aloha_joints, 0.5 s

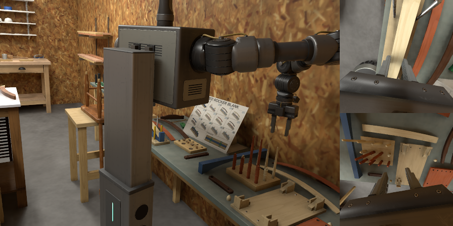R joints 102 46 -116 119 -71 -1 -26, 449 -315 282, 0 0 -100, 12 -99 0, 48. L joints 76 62 -115 69 -52 -1 -2, 465 620 117, 3 11 -99, 97 -23 1, 31. Torso joints 894. Base. Camera -700 -843 667, 66 70 -27, 73 -68 5
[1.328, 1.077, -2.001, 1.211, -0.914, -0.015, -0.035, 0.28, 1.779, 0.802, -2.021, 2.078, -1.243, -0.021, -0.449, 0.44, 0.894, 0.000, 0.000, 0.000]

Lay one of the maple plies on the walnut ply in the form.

[1.329, 1.079, -1.998, 1.227, -0.917, -0.025, -0.024, 0.00, 1.779, 0.802, -2.021, 2.079, -1.243, -0.021, -0.449, 0.44, 0.894, 0.000, 0.000, 0.000]
